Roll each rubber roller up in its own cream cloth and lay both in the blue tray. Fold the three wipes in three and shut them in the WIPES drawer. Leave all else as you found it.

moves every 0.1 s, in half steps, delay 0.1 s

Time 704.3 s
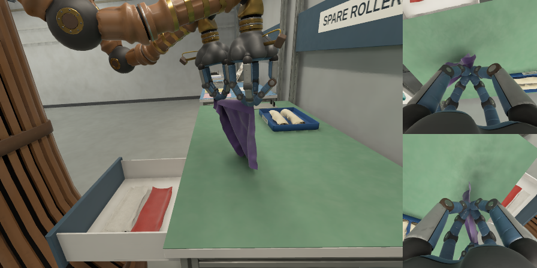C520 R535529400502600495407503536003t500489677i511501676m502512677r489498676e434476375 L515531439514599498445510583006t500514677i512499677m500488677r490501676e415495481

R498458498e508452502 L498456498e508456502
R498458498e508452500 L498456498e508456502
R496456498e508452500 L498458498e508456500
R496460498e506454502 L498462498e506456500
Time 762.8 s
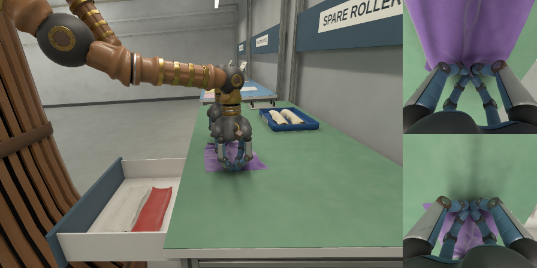C520 R521587405500600494425504566008t500485676i513500675m501513675r486499675e428485373 L518586465499600505437503422015t500520676i516500675m500486674r485500674e416498478

R498498500 Lm500501500
Li499500500
Lt500499500r501500500
hold
Lt500498500i499500500m500501500
Lr501500500
Li499500500
Li498500500m500502500r502500500
Rt500504498i494500497m499494497r507501497 Lt500496498i495500498m500505498r505500497
Rt500507497i489500494m499489494r512501494 Lt500493496i490500495m500510494r510500494
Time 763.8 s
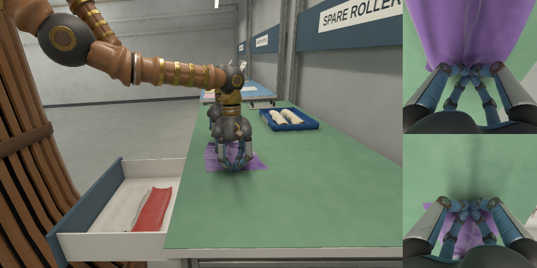C520 R521587406500600494425504566008t500485676i513500675m501513675r486499675e428485374 L518586465499600505437503422010t500517676i514500674m500487674r487500675e416498478

Rt500507496m499488493r512501493 L498498498t500493496m500510494r510499494
Rt500508496i489500493r512501493 Li491500495
Ri490500494 L498496496t500494497
R496496498
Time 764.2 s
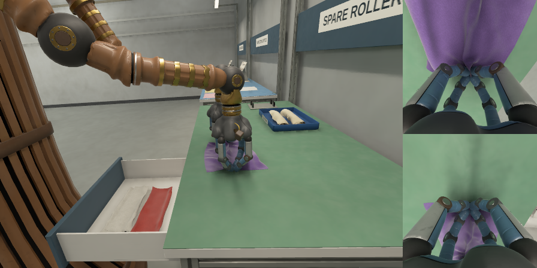C520 R521587406500600494425504566005t500486676i511500674m502511674r487499675e428485374 L518586465500600505438504422005t500515675i512500674m500491673r489500673e416498478

Rm498489494r513501493 L498496498
L498496498
Lt500494497
hold
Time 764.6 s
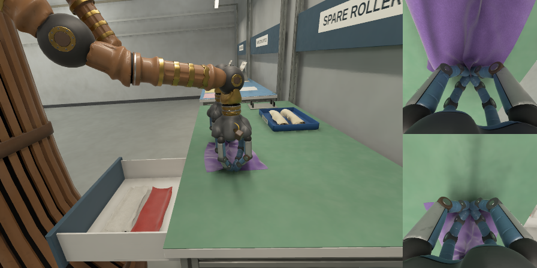C520 R521587406500600494425504566005t500487676i511500674m502511675r487500676e427485374 L518586465500600505437504422004t500514675i512499674m500491673r489500673e416498478

hold
R498494498 L498494498
R498492498 L498490498
R498488498 L498488498
R498484498 L496486498m500508496
R498482498 L496482498
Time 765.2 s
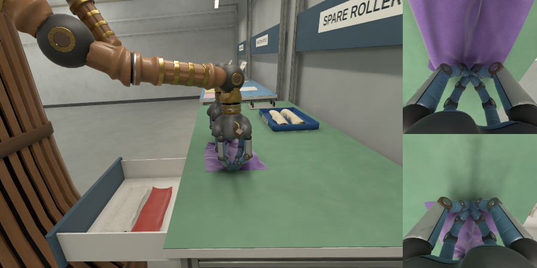C520 R521585406500600494425504566005t500487676i511500674m502511675r487500676e427485373 L518585465500600505437504422004t500514675i512499674m500491673r489500673e416498478

R496480498 L498478498
R498474498 L498474500t500494497i490501495
R498474498t500507496i490501494m498489493 L498474500r509500495
R498482498 L498484498
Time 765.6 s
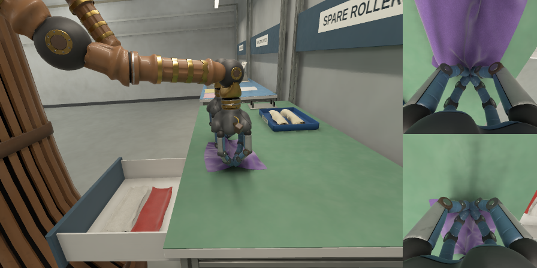C520 R521581406500600494425504566004t500487676i511499674m502511675r487500676e425487373 L518580465500600505437504422004t500514675i512499674m500491673r489501673e415498478

Lt500493496i490501494m500508495r510499495
hold
hold
hold
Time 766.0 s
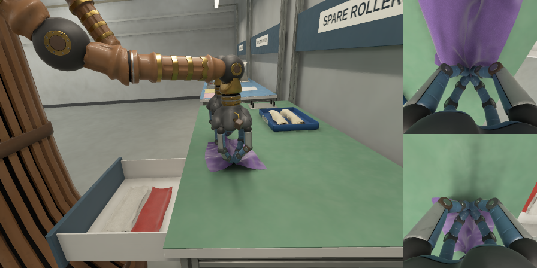C520 R521579406500600494425504566004t500488676i510499674m502511675r487500676e425487373 L518579465500600505437504422004t500514676i512499675m500491673r489501674e415498478

hold
R498496498 L496494498
R498486498e508482504 L498486498e508484502
R498470498e506466504 L498472500e508468502
R496456498e506456502 L498456500e508456502
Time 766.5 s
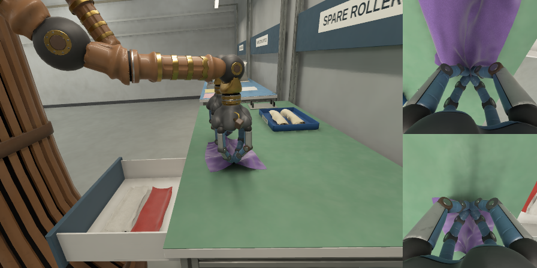C520 R521578406500600494425504566004t500488676i510499674m502511675r487500676e425486373 L518577465500600505437504422004t500514676i512500675m500491673r490501674e415497478

R496448498e506454500 L496446498e506454502
R496450498e508454502 L498450498e508454500
R498456498e510452501 L498458498e510456499
R498460498e510454501 L498460498e510456501
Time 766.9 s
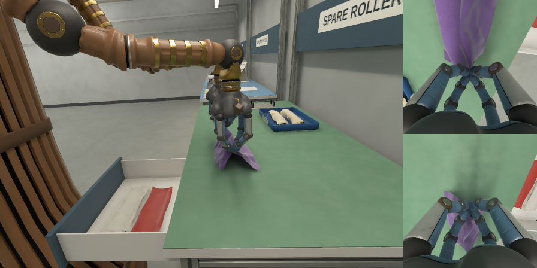C520 R521567406500600494425504566004t500488676i510499674m502511675r487500676e425478372 L518567465500600505438504422004t500514676i512500675m500491673r490501674e415489478

R498460498e508454502 L498458498e508456502
R498466498e510452503 L498464498e510456499
R498480498e512460503 L498480498e510464499
hold
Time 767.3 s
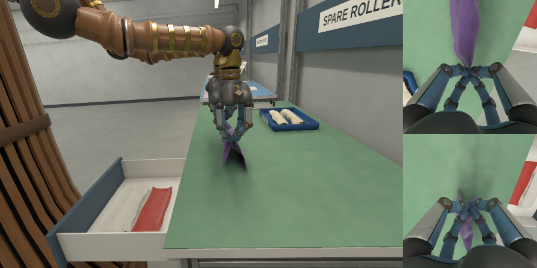C520 R521560406500600494425504566004t500488676i510499674m502511675r487500676e425469373 L518559465500600505438504422004t500514676i512500675m500491673r490501674e415480478

hold
hold
hold
hold
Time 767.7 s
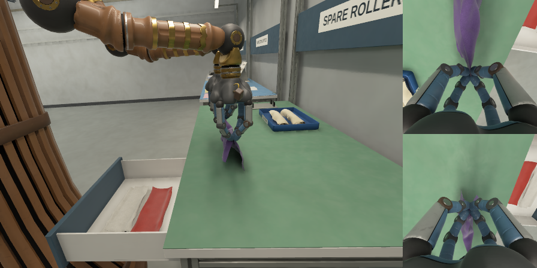C520 R521559406500600494425504566004t500488676i510499674m502511675r487500676e425467373 L518559465500600505437504422004t500514676i512500675m500491673r490501674e415478478

hold
hold
R496492498 L498492498500502500500
R496484498 L498486498
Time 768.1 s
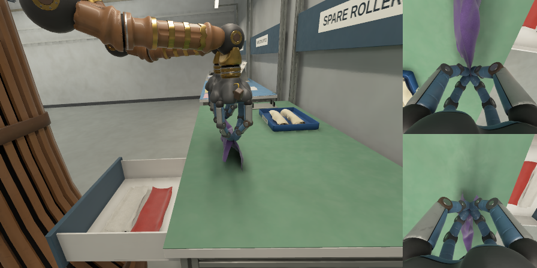C520 R521559406500600494425504566004t500488676i510499674m502511675r487500676e425467373 L518558465500600505438504422004t500514676i512500675m500491673r490501674e415478478

R498480498 L498480498
R498478496 L498478498500502500500
R496474496 L498474498
R496472496500502500500 L498474498500502500500
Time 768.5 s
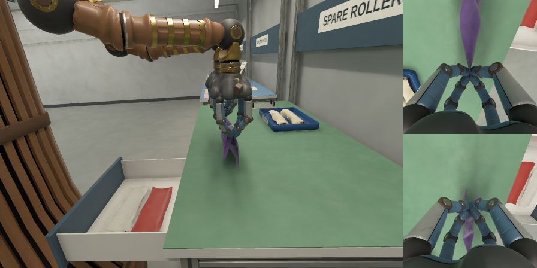C520 R521555406500600494425504566004t500488676i510499674m502511675r487500676e424468372 L518555465500600505436503423004t500514676i512500675m500491673r490501674e415478479

R498470496 L498472496500504500500
R498468494 L498470496502504500500
R498468494 L498468496502504500500
R496468492 L498466496500504500500
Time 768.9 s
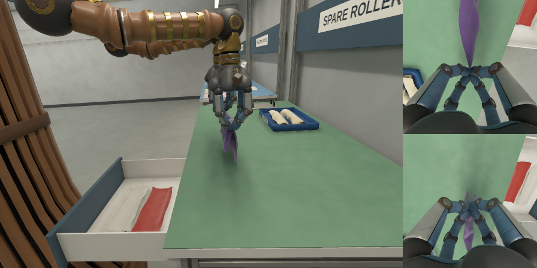C520 R521549405500600494426504567004t500488676i510499674m502511675r487500676e423469371 L518549465500600505435504425004t500514676i512500675m500491673r490501674e414478479

R491466490 L496464494500504500500
R487464487500502500500 L491464490
R479464483 L483464483500502500500
R473466479 L475466479
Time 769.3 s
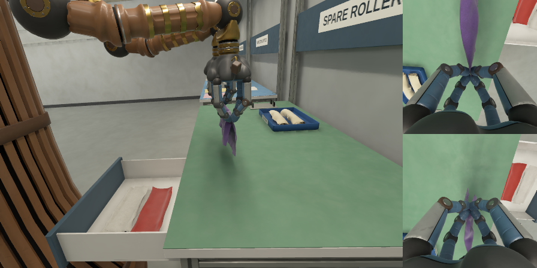C520 R520542403500600494426504567004t500488676i510499674m502511675r487500676e421470370 L518542464500600505433504426004t500514676i512500675m500491673r490501674e414479479

R469474478500502502500 L471472475500502502500
R467480476 L471478475500502502500
R467488476 L471486475
R469494476500502500500 L473492475500502500500
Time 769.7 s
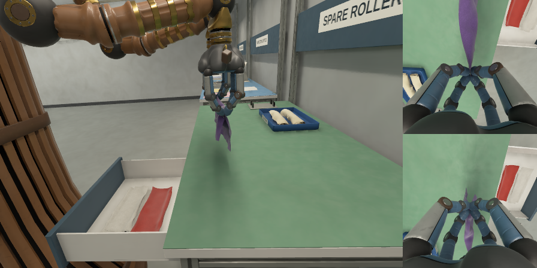C520 R514536400500600495427504568004t500488676i510499674m502511675r487500676e415474367 L513536460500600505431504427004t500514676i512500675m501491673r490501674e410480477

R467496476 L471496473
R467496474 L469496474
R465496472500502502500 L467496474500502500500
R465498472 L467498472
